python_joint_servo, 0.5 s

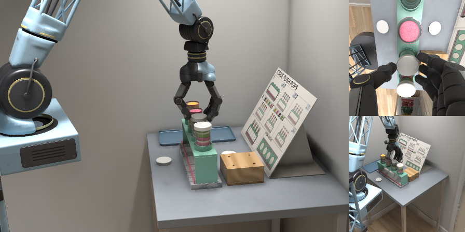R joints -2 25 9 119 -7 37 32, 607 97 213, -1 0 -100, 96 -27 0, 51, tips 0 -36 176, 30 31 177, 0 38 179, -30 32 178. Torso joints 619. Base. Camera -34 -1367 761, 34 88 -33, 93 -37 -4
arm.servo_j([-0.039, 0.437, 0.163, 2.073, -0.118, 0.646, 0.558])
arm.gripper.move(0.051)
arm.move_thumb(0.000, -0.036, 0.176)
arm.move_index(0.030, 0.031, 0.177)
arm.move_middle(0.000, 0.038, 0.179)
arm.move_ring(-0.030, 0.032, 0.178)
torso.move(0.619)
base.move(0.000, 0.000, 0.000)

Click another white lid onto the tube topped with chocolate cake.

arm.servo_j([-0.043, 0.453, 0.159, 2.077, -0.123, 0.624, 0.562])
arm.gripper.move(0.036)
arm.move_thumb(0.000, -0.022, 0.173)
arm.move_index(0.030, 0.026, 0.177)
arm.move_middle(0.000, 0.026, 0.176)
arm.move_ring(-0.030, 0.027, 0.177)
